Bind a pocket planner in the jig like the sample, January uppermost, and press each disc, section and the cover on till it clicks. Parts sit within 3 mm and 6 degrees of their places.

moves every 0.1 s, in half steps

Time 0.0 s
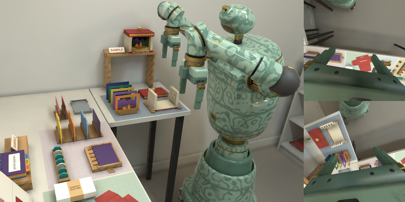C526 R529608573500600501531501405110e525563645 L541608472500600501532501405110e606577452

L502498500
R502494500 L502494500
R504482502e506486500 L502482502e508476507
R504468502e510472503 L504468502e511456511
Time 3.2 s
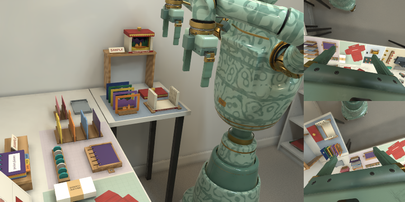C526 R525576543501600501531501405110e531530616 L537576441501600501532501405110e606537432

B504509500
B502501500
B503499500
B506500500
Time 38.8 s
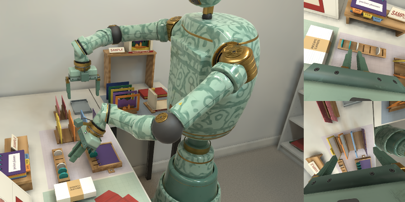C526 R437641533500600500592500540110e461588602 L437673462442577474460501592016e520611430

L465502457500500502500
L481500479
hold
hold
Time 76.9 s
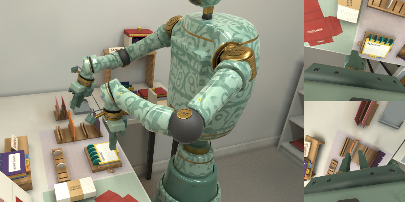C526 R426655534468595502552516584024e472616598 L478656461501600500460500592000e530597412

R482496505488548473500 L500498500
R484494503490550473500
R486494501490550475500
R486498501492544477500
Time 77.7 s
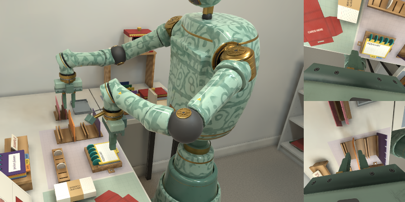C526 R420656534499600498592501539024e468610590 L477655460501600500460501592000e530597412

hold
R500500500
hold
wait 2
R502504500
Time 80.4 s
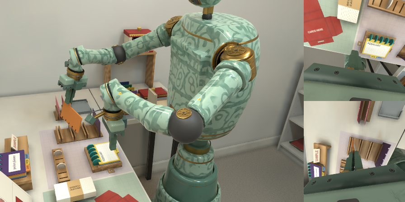C526 R421647528472596501561517577004e468610591 L478656460501600500460501592000e530597412

R508480476514452531500
R510480477514454531500
R512480475516454531500
R514482475518456531500
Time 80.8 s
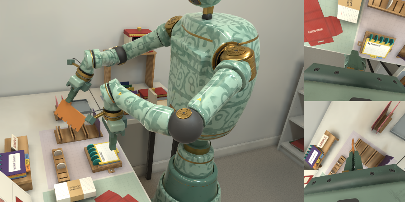C526 R423642523450587498525517595004e468611592 L478656460501600500460501592000e530597412

R516486473522458532500
R520488469524458532500
R522490467524460532500
R526494466526460534500
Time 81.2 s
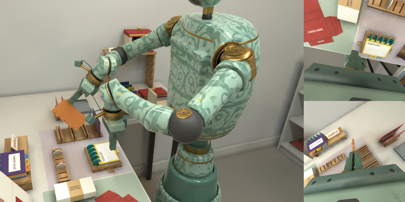C526 R428640516432573493490501600004e469612592 L478656460501600500460501592000e530597412

R533500464526462534500
R537506462528464534500
R541512461530466534500
R545516461530466536500
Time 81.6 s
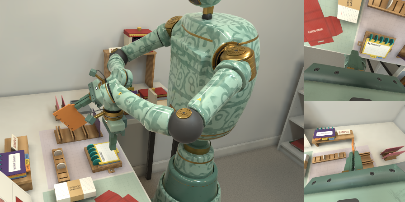C526 R435641508418555486467474590004e469613587 L478655460501600500460501592000e530597412

R551520461532468536500
R557524464532470536500
R561530464534472536500
R565534466536474537500
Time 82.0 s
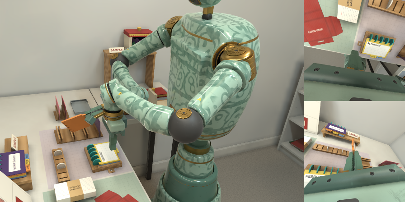C526 R447647499409534476460442571004e471617579 L478655460501600500460501592000e530597412

R570536469535476539500
R576538471535478539500
R582544474537482539500
R586550474541484539500
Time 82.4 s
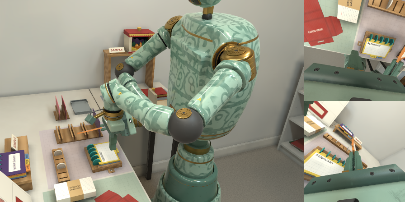C526 R464656493406514468472415544004e479624568 L477655460501600500460501592000e530597412

R590558476544488535500
R590562478544490531500
R579564482538490527500
R563560484533492520500e564532472
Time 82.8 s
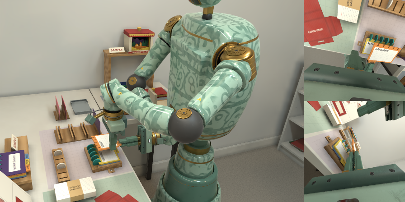C526 R482670488407501462493401512004e494633558 L478655460501600500460501592000e530597412

R535544486523496512500e545522485
R509526489512498505500e521508491
R496512494506498500500e504500496
R494504498
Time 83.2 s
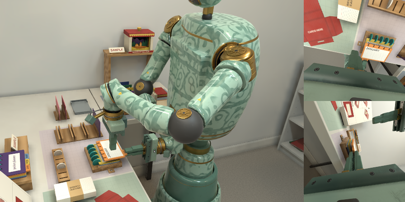C526 R487677485408501460499400500004e501636555 L478655460501600500460501592000e530597412

R496500500
hold
hold
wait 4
R496500500
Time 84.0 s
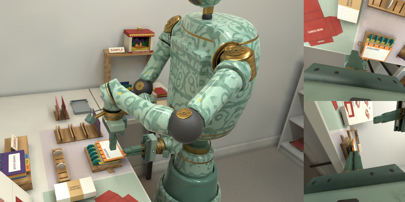C526 R486677485408501460499400500004e501636555 L478656460501600500460501592000e530597412

R494502500500500498500
R490504499
R488504499500502498500
R488502497500502498500
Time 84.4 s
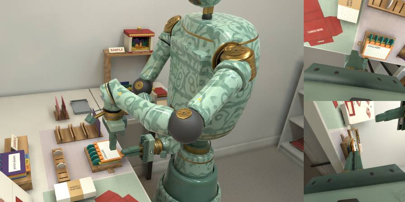C526 R483678485408503461497400500004e500635555 L478656460501600500460501592000e530597412

R488500495
R492500495
R494500498
hold
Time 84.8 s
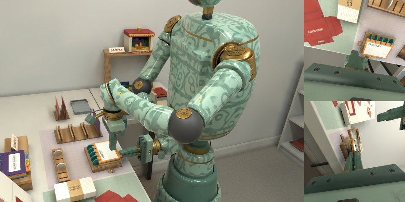C526 R482678484408503461497400500004e499635554 L478655460501600500460501592000e530597412

R500500500
R500502500500500502500
hold
hold
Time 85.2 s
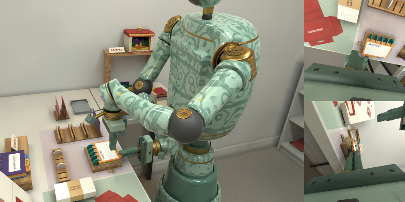C526 R482678484408502461498400500004e500635554 L478655460501600500460501592000e530597412

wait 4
R500500500498500500510
R500500500498500500509
hold
hold
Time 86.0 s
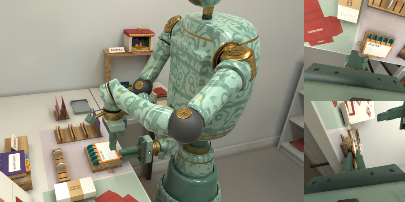C526 R482678484408502461498400501013e500635554 L478656460501600500460501592000e530597412

R504498502 L497504510
R510496505 L490514525
R513492515494498498511 L483526547
R510484531484496495500 L473538568
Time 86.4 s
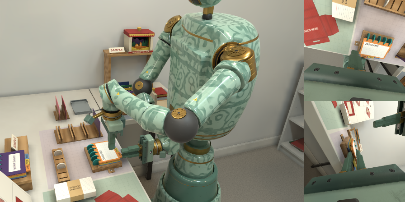C526 R483678485408502461497400503013e499636555 L475659466501600500460501592000e526599416

R497476546473494488500 L468546584502500500500
R478472557461492479500 L468548586e461542573
R464470562456492473500 L473550574
R458474559456496467500 L480552555
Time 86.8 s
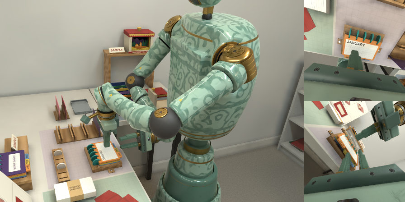C526 R480672497411505455481406528024e489634570 L469670483502600500460501592000e517608431

R458478553459502461500 L490548531
R461482547463508459500 L497540512
R463484540467512458500 L500532502
R464484534469516456500 L500524500
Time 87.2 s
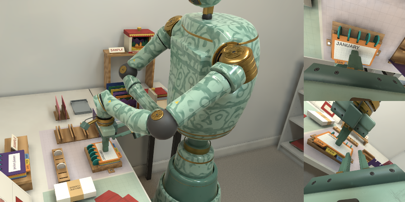C526 R471668508413520456456428554024e480628586 L467678487501600500460500592000e517612437

R466484528471520456500 L500524498
R468484522473522456500 L500528498
R471482518473522456500 L500528500
R471482514475524456500
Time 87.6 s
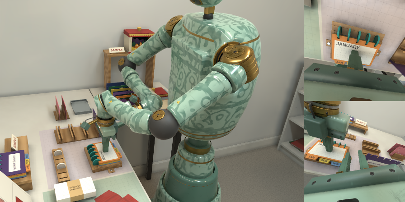C526 R465664513417541463447460575024e478624596 L467679487500600500460500592000e517613437

R473482512475526456500e492486526 L500520500
R475480514475528458500 L500504498
R477480514477528458500 L500484498500504502540
R481482515479530458500 L498460494499512508540
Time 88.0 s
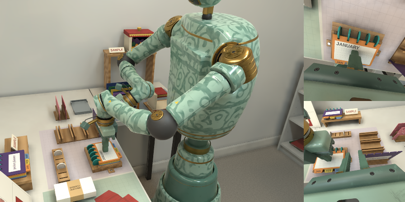C526 R459660516427561469456492590024e477622601 L467678487500600500461500592002e517612437

R483484519479534460500 L499456490499524518540
R484490521481536463500 L497474482498536528517
R483494521483538463500 L495490480496542534500
R482498523484542465500 L497496482491544537500
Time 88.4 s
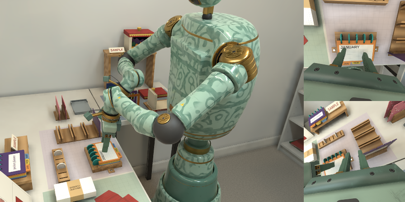C526 R456657520440577477484517597024e478621604 L466671484481598500486497599050e522611428

R486500525486542465500e496496502 L499496486487542537500
R488500525488544465500e494492502 L501496486485540539500
R486502525490546467500 L501496488481538539500
R490504523492546469500 L503494492477538539500
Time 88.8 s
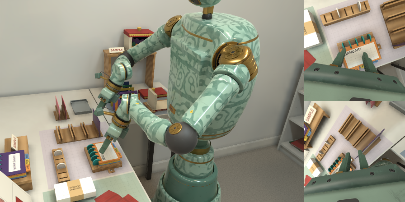C526 R452657526456589487523525594024e477620605 L466670481453589500517509598050e531614421

R492504526492546469500 L504494496475538536500
R492502526494548472500 L506494498471534536500
R492500524494550472500 L506494500467532536500
R495498520496548474500 L508494503468530534500
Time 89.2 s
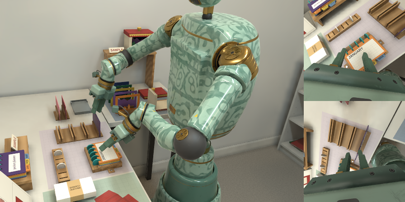C526 R451658531474597494560521577024e475618605 L467669480431572498536537586050e536615418

R497498520498548472500 L508494503463528536500
R499498518498550472500 L508494505461526535500
R499502516498546476500 L507492509459524535500
R499510514499536482500 L507492509459520535500
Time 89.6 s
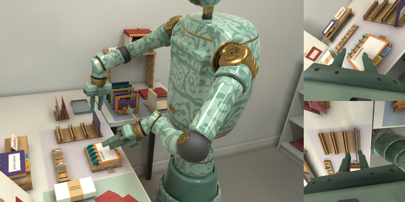C526 R450658535494600498587506549024e473614605 L469668481414551496538569562050e538618419

R499516508499524488500 L509490511459516537500
R500516502500510494500 L511488513457514537500
R502512502 L513486515457512537500
R502506502500500500500 L517484517459508539500
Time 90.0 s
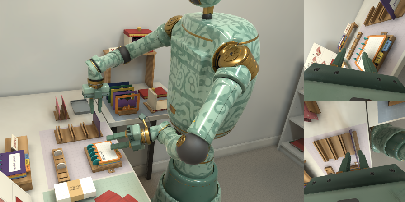C526 R450661536500600499592501540024e473614605 L471666484403523495520593531050e539623423

R500500500 L521484519459506539500
L522482524459504539500
L524482526457502539500
L528482528457500539500
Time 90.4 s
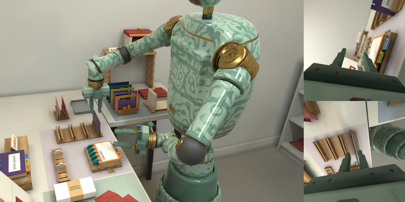C526 R450661536500600499592501539024e473615605 L476662489400491496491600500050e540630430

L532484530459498539500e497524540
L534484532459496539500
L536486535457494539500
L536486535457492539500
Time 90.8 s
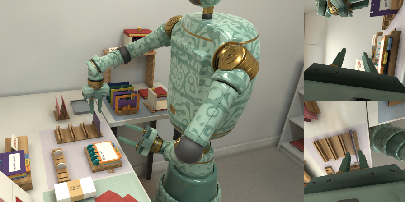C526 R450661536499600499592501539024e473615605 L484659496408461502462587468050e540635439

L536488535459492537500
L536490537459490537500
L535492539459488537500
L533494538459486539500
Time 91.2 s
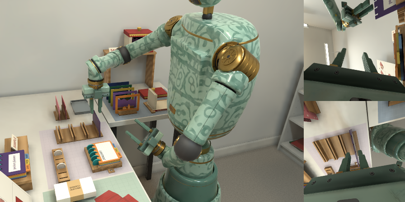C526 R450661536499600499592501539024e473615605 L491657505422438512444558441050e540639448

L534494536459486539500
L534496536461486537500e504510530
L530498532468488534500e510512525
L524500524476492526500
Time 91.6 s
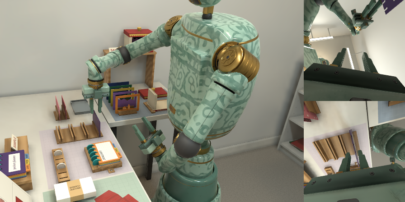C526 R450661536499600499592501539024e473615605 L498656512439424524440524424050e542641455

L515500515487496517500
hold
hold
L500498500
hold
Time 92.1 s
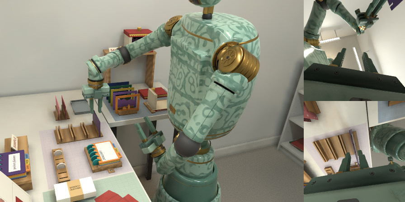C526 R450661536499600499592501539024e473615605 L501656514447421529440511421050e541642457

hold
R502506500
R502514500
R502522500
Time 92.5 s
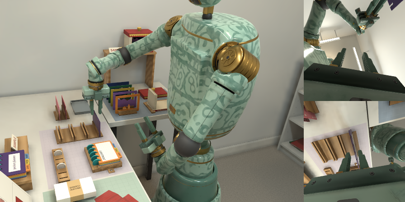C526 R450663536500600499592501539024e474615605 L500656514447421529440511421050e541642457

R502528500
R502524500
R502518500
hold
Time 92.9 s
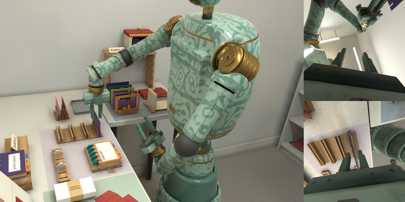C526 R450668536500600499592501539024e476618605 L500656514447421529440511421050e541642457

R502502500500500500476
hold
hold
hold
R500498500
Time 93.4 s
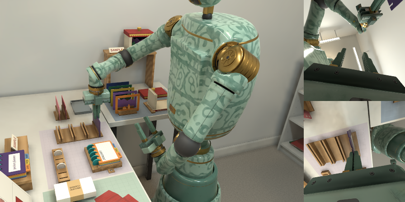C526 R450668536500600499592501539002e476618605 L500656514447421529440511421050e541642457

R500490500
R502478500
R504464498498498498500
R508454495494494494500
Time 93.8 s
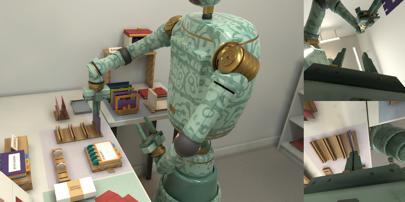C526 R451663536501600497591500541002e474616605 L500656514447421529440511421050e541642457

R519454485489486487500e492488503
R528460478483480481500e498498500
R538468469478474474500
R547474465472470470500
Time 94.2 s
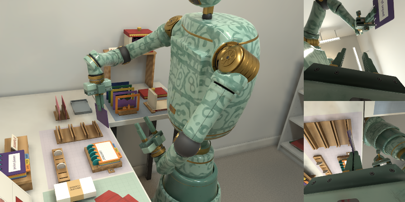C526 R456655531515598487584494553002e473614605 L500656514447421529440511421050e541642457

R551476465472470468500
R551474465472472468500
R546474467474474470500
R542476471478476472500
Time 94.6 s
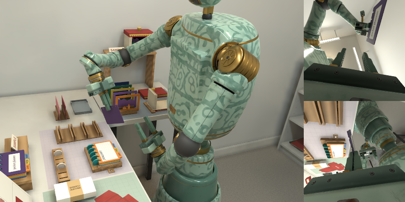C526 R468649523544585473566489574002e474617603 L500656514447421529440511421050e541642457

R532482478483482481500
R519488487489488487500
R508494495
hold
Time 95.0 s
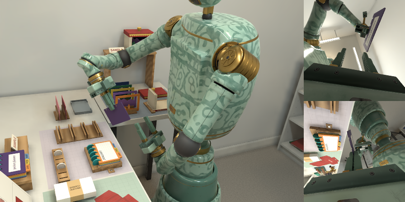C526 R472647520553579471560489580002e474618600 L500656514447421529440511421050e541642457

hold
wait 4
L494496494500498500476
L487494487
L478490476
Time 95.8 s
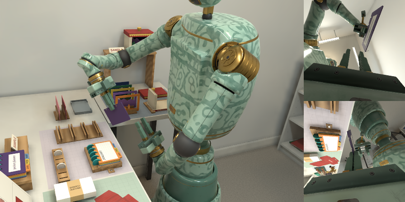C526 R472647520553580471560489580002e474618600 L498655512446421529441512420026e541641456

L470486470498500500500
R502498500 L468484470
L472484476
L479482486500498502500
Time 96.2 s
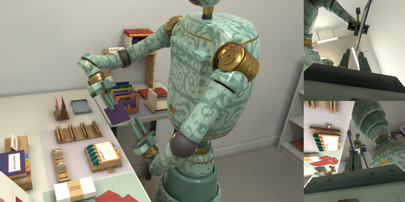C526 R472647520553580471560489580002e474618600 L492651506446421529441510420026e537638450

L484482497
L490486501500500500500
L494490504
hold
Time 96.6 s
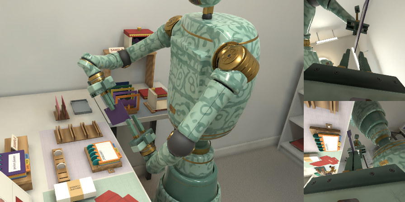C526 R472647520553580471560489580002e474618600 L489649507447421529441510420026e535636449

hold
L500500500500500500474
hold
hold
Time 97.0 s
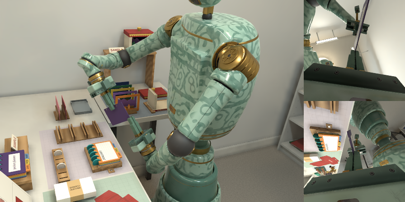C526 R472647520553580471560489579002e474618600 L489649507447421529441510420001e535636449

hold
hold
hold
R500500500500500500520
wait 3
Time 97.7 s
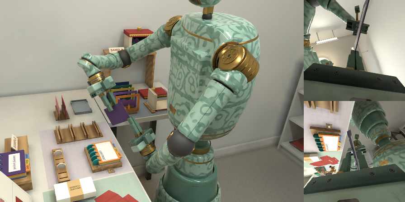C526 R472647520553580471560489579022e474618600 L489649507447421529441510420001e535636449

R498494502 L502500498
R494486504 L506506496502500498500
R485476509 L509512489509500493500
R477466512 L508518478517500485500
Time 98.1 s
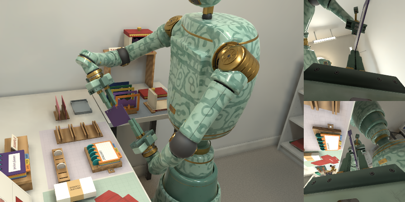C526 R469643522553580471560489579022e472615601 L490651505443422526442516421001e537637449

R477464512 L504520470528500478500
R483472511 L503522464538500471500
R490488503500496504500 L501522460545500465500
R495504492497488510500 L501522460547498465500
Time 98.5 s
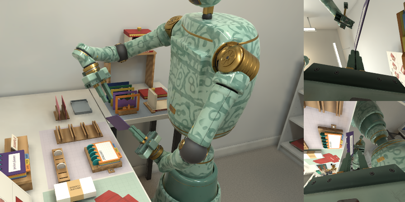C526 R466638523552581472558491581022e470611602 L491656497426433504450552431001e545641447

R493520479497478520500e502516466 L501524458548498467500
R492530469496468530500 L501526460548496469500
R491534463496460534500 L501530462550496469500
R491534463495458536500 L503532464550494469500
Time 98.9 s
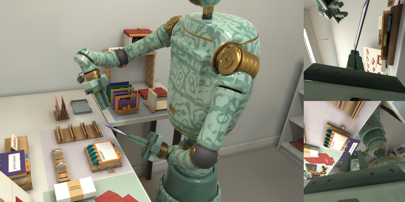C526 R464645516539590481536504593022e470614592 L491662488412457480469584456001e554643444

R488530465497456536500 L504534466550492469500
R490528467500454534500 L504536466550492469500e525500484
R490524469502454532478 L502538470546492473500
R490520471502454530500 L500538472540492475500
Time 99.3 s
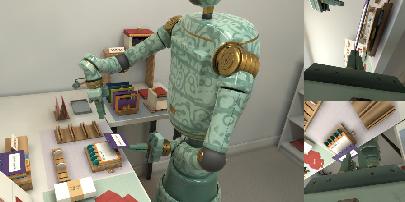C526 R461651509520598491499509600005e472617581 L491671481408488464491599488001e560643441

R492518473504452528500e515516457 L496532478529492480500
R494514475504452528500e515514461 L491522483517494489500
R493510479504458524500e504500474 L489512489506498494500
R495506486505470516500e497492484 L490506493
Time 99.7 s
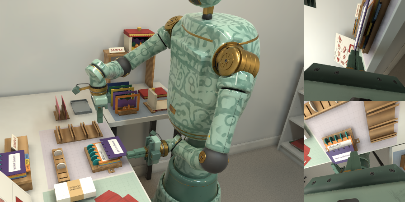C526 R459654504503600499465502594000e474619573 L489675477408500460500600500001e561643439

R497504492503482510500e499496490 L494502498500500500500
hold
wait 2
L500498500
hold
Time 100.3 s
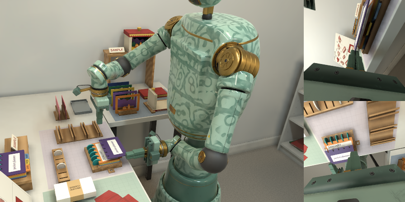C526 R459655503500600500460500592000e474618572 L489675477408500460500600500001e561643439

hold
hold
L496502500500500498500
L492506499
L488510499500500498500
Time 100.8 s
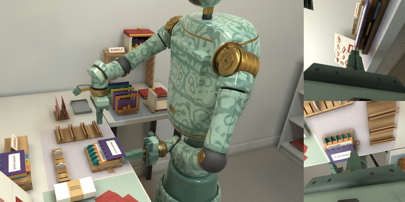C526 R459655503500600500460500592000e474618572 L487676477408501460501600500001e560643439

L486510499
L490508497500500498500
L496504498
hold
